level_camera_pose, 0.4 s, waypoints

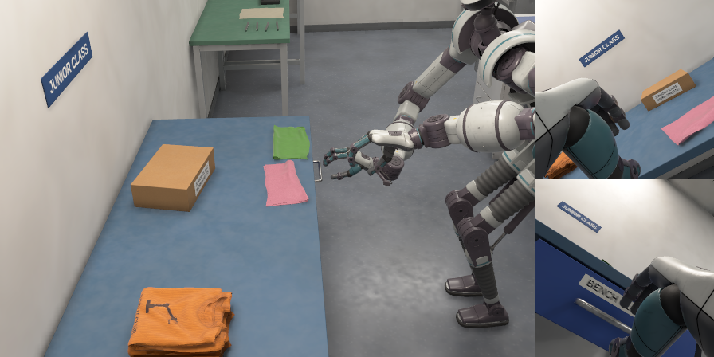R 210 1191 2079, -91 42 2, -42 -91 1, 51, tips 21 22 153, 30 94 154, 6 93 154. L 262 913 1616, -56 83 1, 83 56 -2, 51, tips 21 -22 153, 30 -93 154, 6 -93 154. Base. Camera 1892, -2 51 86, 100 4 0
R553798770409542502458409501051t500500500i500500500m500500500 L566728654444583501583556498051t500500500i500500500m500500500 B500500500

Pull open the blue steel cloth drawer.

R547797770409542502458409501045t500503500i500497500m500497500
